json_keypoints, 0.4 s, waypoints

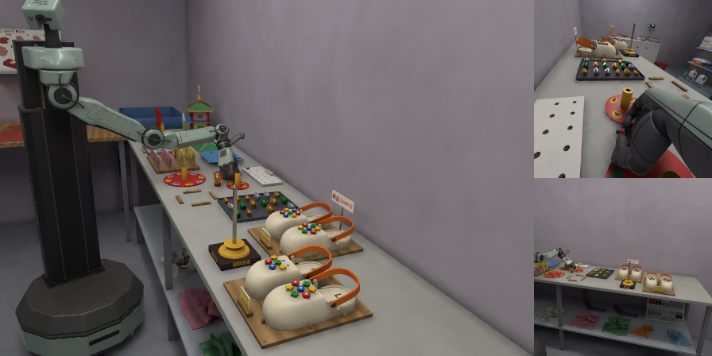R 414 657 7, 34 28 -90, 65 -76 1, 9, tips 22 37 129, 23 77 131, 8 52 89, -13 48 80. Base. Camera 1923 -464 667, -71 62 -33, 64 76 4
{"arm": {"points": [372.8, 623.5, 114.4, 404.3, 668.3, 6.6, 423.2, 646.1, 6.8], "thumb": [22.2, 36.7, 128.6], "index": [23.3, 77.3, 130.7], "middle": [7.6, 52.4, 89.4], "ring": [-13.2, 48.4, 79.7]}, "base": [0.0, 0.0, 0.000]}

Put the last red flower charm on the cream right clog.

{"arm": {"points": [372.8, 623.4, 114.2, 406.0, 666.1, 6.5, 421.4, 648.0, 6.7], "thumb": [22.2, 39.6, 128.7], "index": [24.0, 71.1, 130.8], "middle": [7.5, 52.6, 89.2], "ring": [-13.2, 48.5, 79.3]}}
